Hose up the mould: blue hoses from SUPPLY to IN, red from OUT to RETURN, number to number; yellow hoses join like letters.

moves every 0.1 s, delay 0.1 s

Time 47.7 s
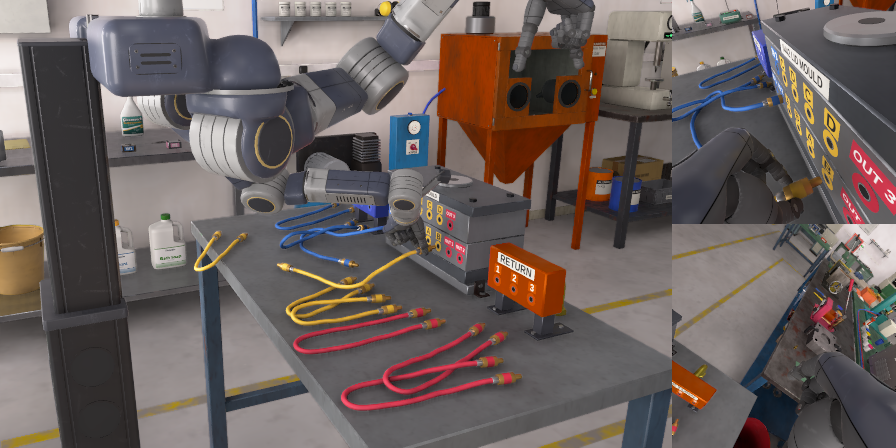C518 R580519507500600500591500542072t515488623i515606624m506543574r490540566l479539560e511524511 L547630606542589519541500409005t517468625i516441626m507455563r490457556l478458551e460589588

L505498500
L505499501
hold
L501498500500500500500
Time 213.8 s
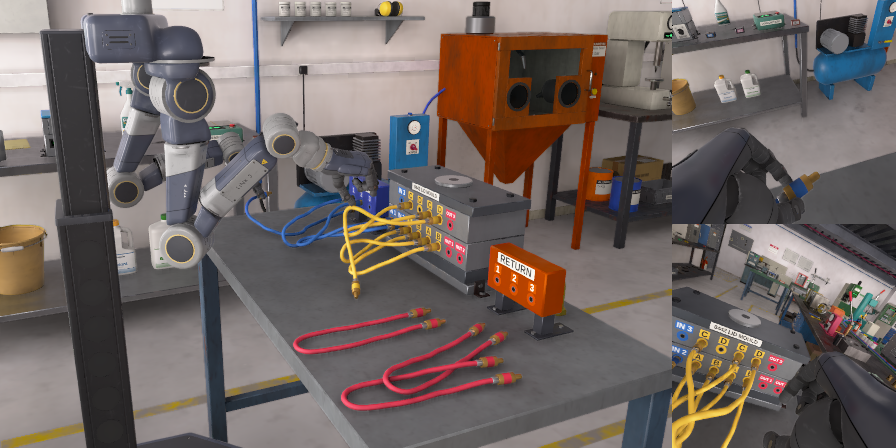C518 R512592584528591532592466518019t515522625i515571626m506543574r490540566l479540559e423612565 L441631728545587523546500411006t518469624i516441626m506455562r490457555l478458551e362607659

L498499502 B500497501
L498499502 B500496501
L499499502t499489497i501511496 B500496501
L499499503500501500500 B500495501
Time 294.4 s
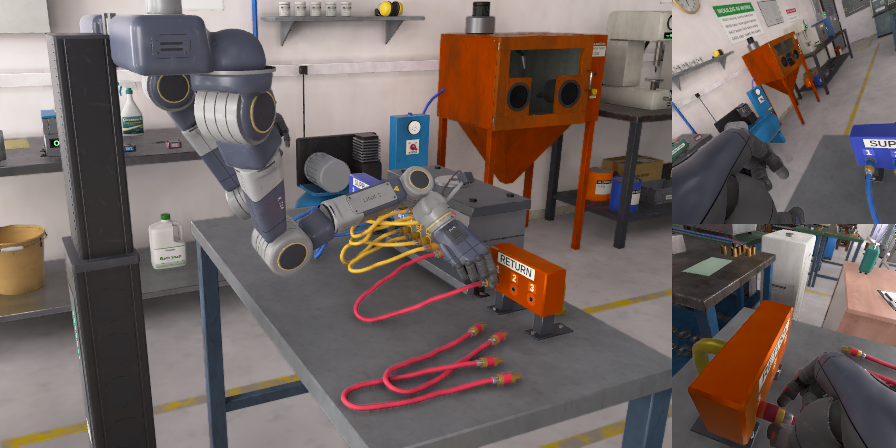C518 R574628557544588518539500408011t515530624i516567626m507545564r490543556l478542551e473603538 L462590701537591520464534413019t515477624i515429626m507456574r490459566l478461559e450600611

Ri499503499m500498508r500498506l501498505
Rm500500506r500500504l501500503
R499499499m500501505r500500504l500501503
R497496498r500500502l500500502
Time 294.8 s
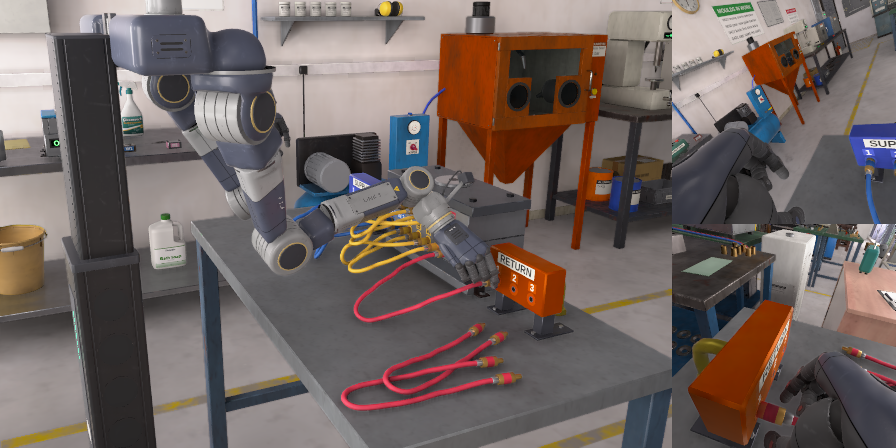C518 R574629557544588518539500408019t514523624i515571625m507543572r490541563l478540557e473603538 L462590701537591520464534413019t515477624i515429626m507456574r490459566l478461559e450600611

R494491496r500500502
R490485492500498500500
R486482485501494500500r500500501l501500501
R481484473501488500500r500499501l501500501
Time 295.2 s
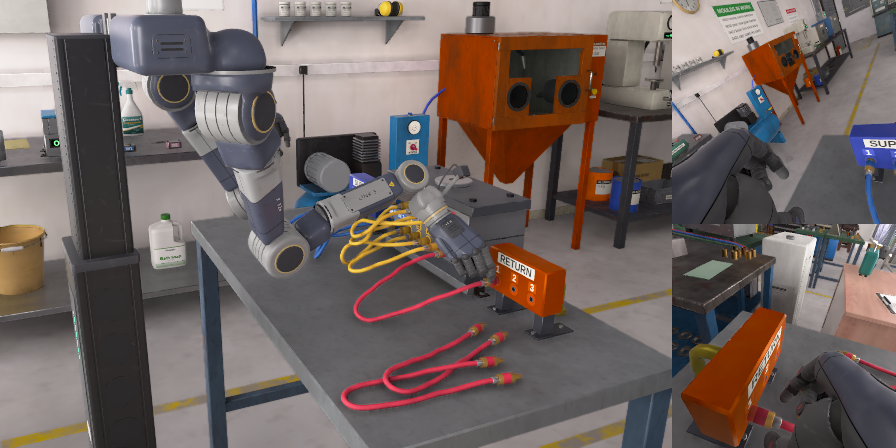C518 R571624555543588519541500409019t514523624i515571625m507543573r490541565l478540558e472604537 L462590701537591520464534413019t515477624i515429626m507456574r490459566l478461559e450600611

R479489465501483499500
R479499461501480498500l500499501
R481510463501481498500
R485521472501485499500
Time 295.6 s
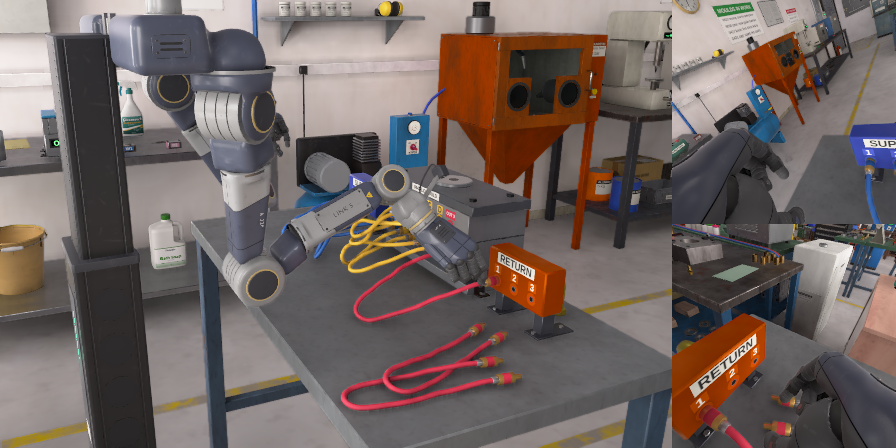C518 R562621540538587531563500423019t514523624i515571625m507543573r490540566l479539560e462611519 L462590701537591520464534413019t515477624i515429626m507456574r490459566l478461559e450600611

R490527481501490499500
R494523489500495500500
R497515494500497500500
R498507498
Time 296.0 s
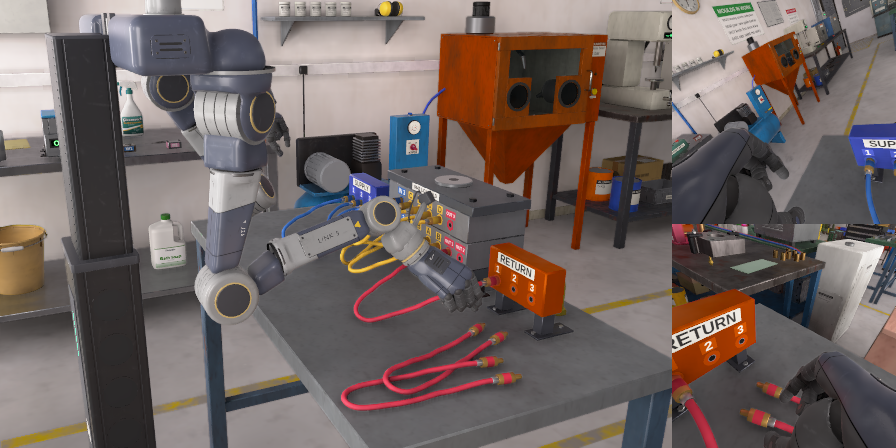C518 R558631533534587537573500432019t514523624i515571625m507543573r490540566l478539560e453611502 L462590701537591520464534413019t515477624i515429626m507456574r490459566l478461559e450600611

hold
hold
hold
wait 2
R500499500
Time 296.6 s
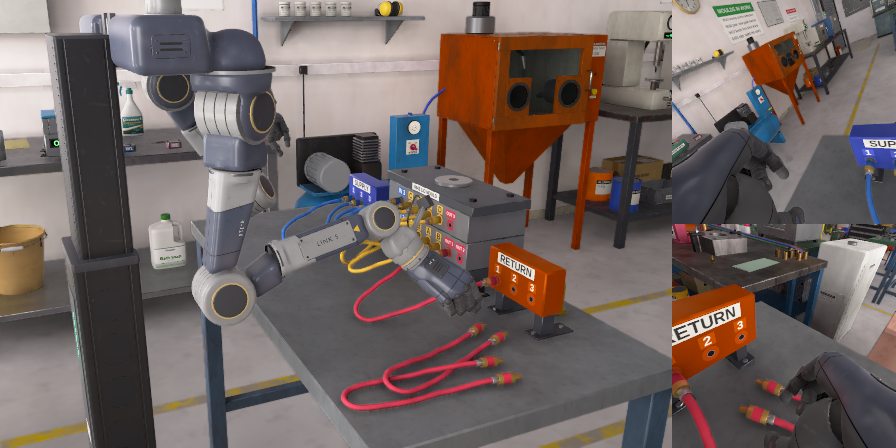C518 R558632533534586537574500433019t514523624i515571625m507543573r490540566l478539560e452611500 L462590701537591520464534413019t515477624i515429626m507456574r490459566l478461559e450600611

hold
hold
R503505500
R507511501
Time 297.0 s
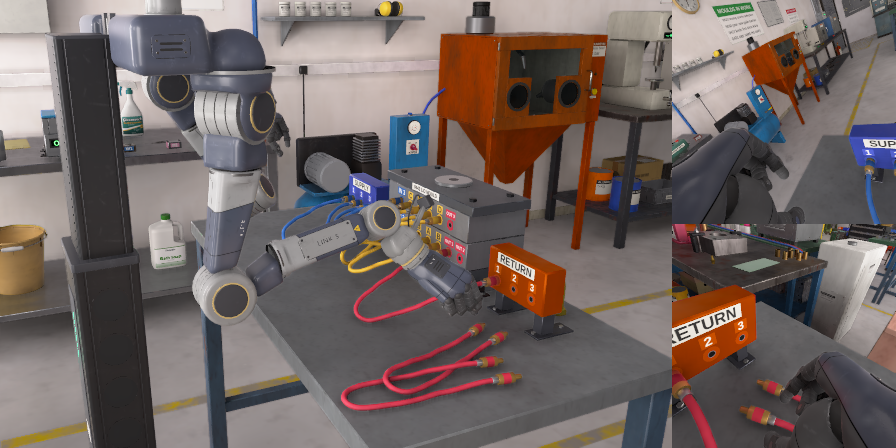C518 R558633533534586537574500433019t514523624i515571625m507543573r490540566l478539560e452611501 L462590701537591520464534413019t515477624i515429626m507456574r490459566l478461559e450600611

R512517502
R515521503500499500500
R511520502
R505517500
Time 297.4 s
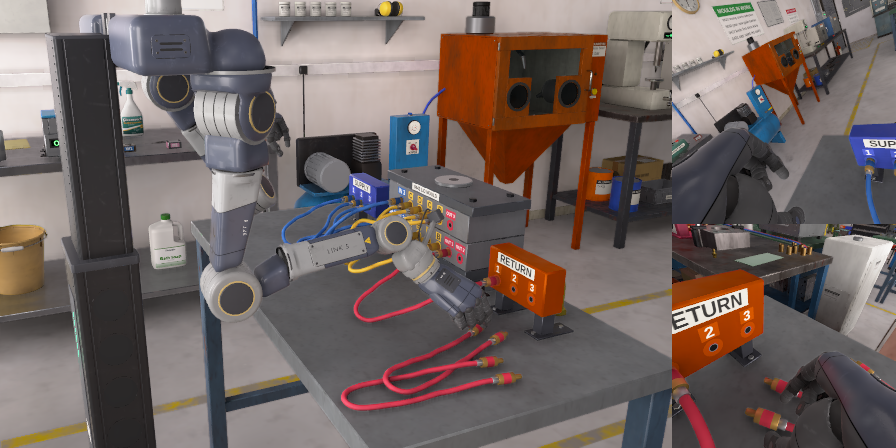C518 R564641535533587538575500433019t514523624i515571625m507543573r490540566l478539560e454612505 L462590701537591520464534413019t515477624i515429626m507456574r490459566l478461559e450600611

R501513499
R499508499
hold
R499501499499500501500
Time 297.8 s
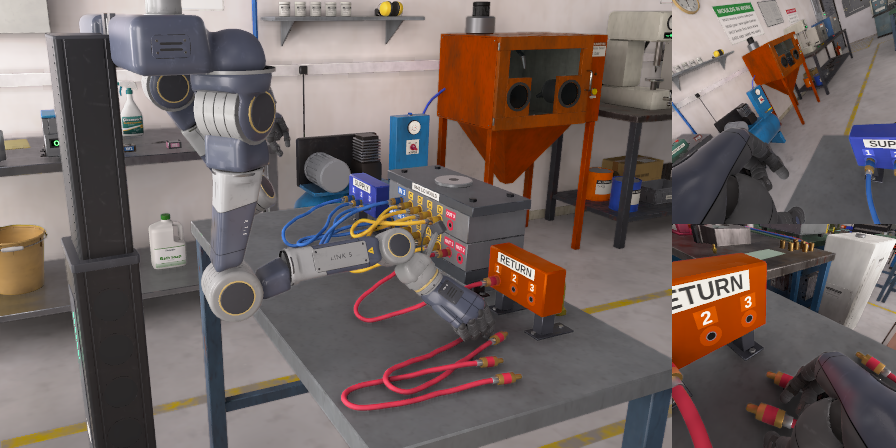C518 R565645535534586538575500433019t515523624i515571625m507543573r490540566l478539560e454612505 L462590701537591520464534413019t515477624i515429626m507456574r490459566l478461559e450600611

Rt500500501
Rt500503500i501497500l501500499
Rt500509499i501491499m500500498r500500498l501501498
Rt501518496i502483496m500500497r500500497l501500497
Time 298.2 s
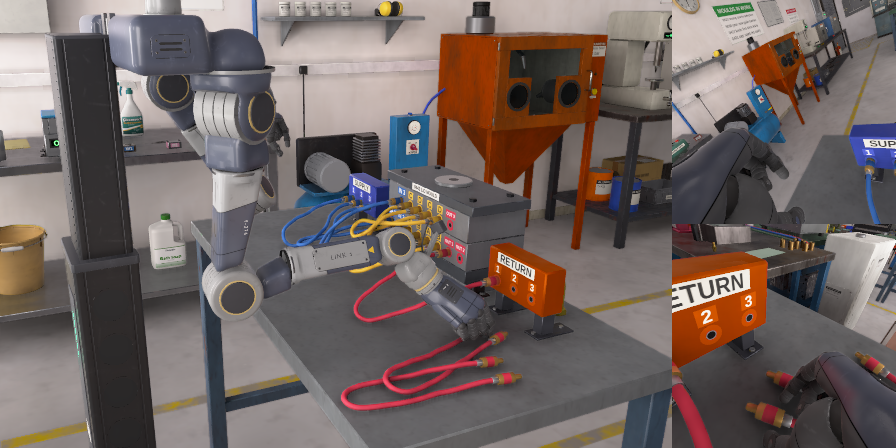C518 R565645535533587537575500433017t516524624i515570625m507543573r490540566l479539559e454612506 L462590701537591520464534413019t515477624i515429626m507456574r490459566l478461559e450600611

Rt501523493i503478493m500500497r500500497l501500497
Rt501519494i503483494m500500497r500500497l501500497
Rt500510497i501490497m500500497r500500497
R499495500t499504499i500496499m500500497r500500497l500500498
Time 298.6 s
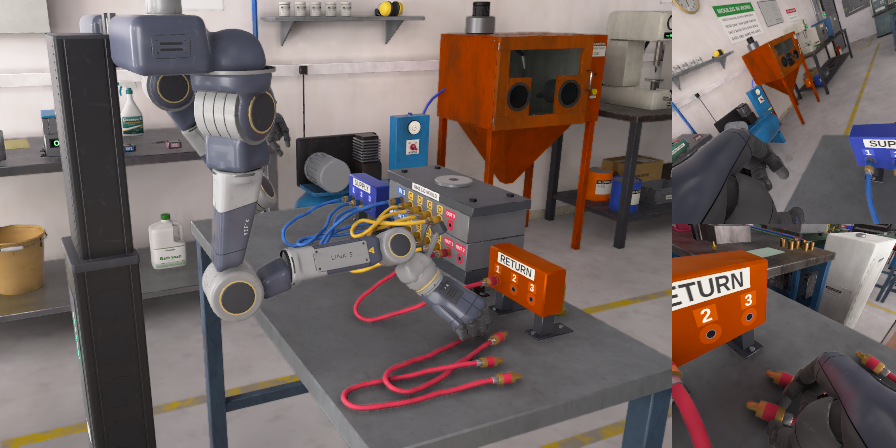C518 R565646535533587537575500433003t516534623i516561623m507543569r490540562l479539556e454612506 L462590701537591520464534413019t515477624i515429626m507456574r490459566l478461559e450600611

R499489500m500500497r500500497l500500498
R499479503501501500500t500506499i501493499m500500497l500500498
R497469507501502500500m500500497r500501498l500501498
R495460514500503501500t501507498r500501498
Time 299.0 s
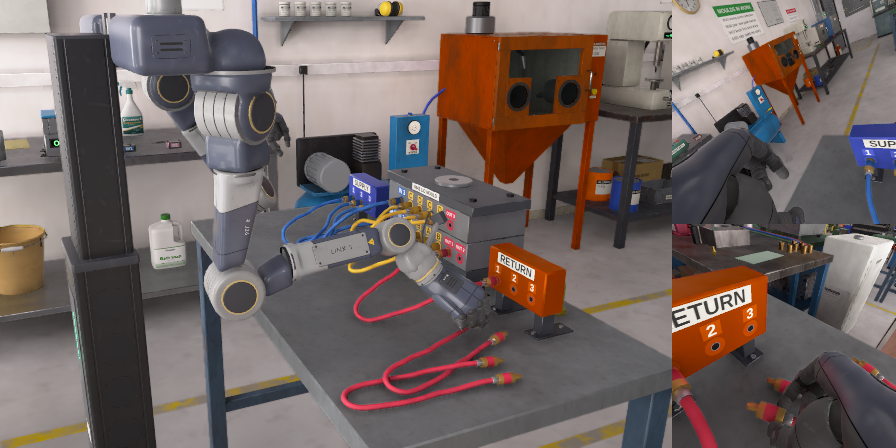C518 R565639536533587537574501432005t515532623i516561624m507543565r490540559l479539553e455612507 L462590701537591520464534413019t515477624i515429626m507456574r490459566l478461559e450600611

R493457520501505501500t501509498i501491498m500501498l500501499
R491461529502507502500t502512497i502489497r500501499l500501499
R489468536502509503500t502514496i502487495m500501499
R487476543502511503500t502516495i503484494r499501499l500501499
